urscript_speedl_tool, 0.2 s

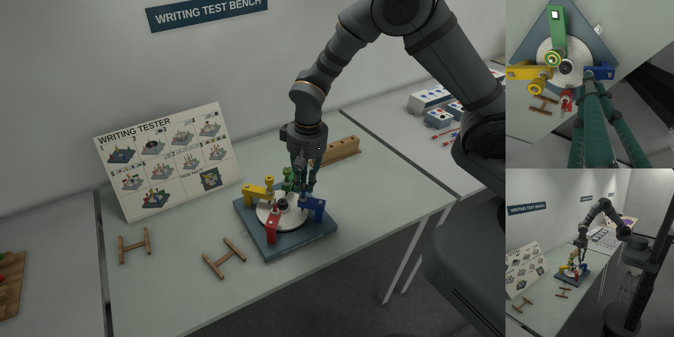R 104 619 615, 0 100 0, 91 0 42, 24. Base. Camera 786, -4 66 75, 100 7 0

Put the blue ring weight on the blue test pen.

speedl(in_tool([0.000, 0.000, 0.000, 0.00, 0.00, 0.00]), a=5)
rq_move(187)
set_base([0.000, 0.000, 0.00])
